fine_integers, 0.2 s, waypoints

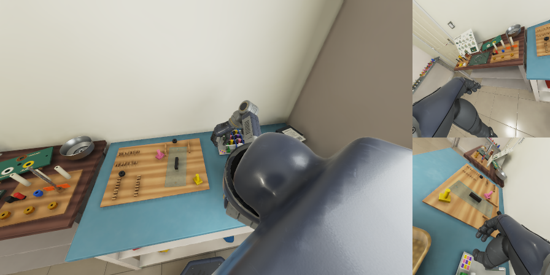R 364 -548 110, 1 -1 -100, 78 62 0, 23, tips 15 28 124, 24 66 125, 6 66 125, -10 40 66, -21 39 60. L 354 394 374, 0 0 -100, -100 0 0, 96, tips 15 12 123, 21 -106 124, 4 -106 125, -13 -107 122, -28 -104 102. Base. Head -52 44. Camera 83 -65 692, 44 -57 -70, -79 -62 0
36356,-54803,11020,13627,28189,-117,2325,1512,2785,12404,2400,6600,12550,575,6621,12549,-979,3987,6600,-2138,3874,5967,35427,39366,37403,22187,-22212,-25,9600,1505,1206,12306,2108,-10569,12422,399,-10622,12529,-1252,-10688,12155,-2812,-10438,10221,0,0,0,-9057,7688

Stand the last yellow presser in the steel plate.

36263,-51022,11065,11375,29175,-106,2340,1518,2769,12407,2398,6607,12549,573,6629,12546,-981,3990,6617,-2085,3876,5910,35428,39370,37380,22190,-22216,-7,9600,1505,1206,12306,2108,-10569,12422,400,-10622,12529,-1252,-10688,12155,-2812,-10438,10221,-12,6,-1,-9053,7687
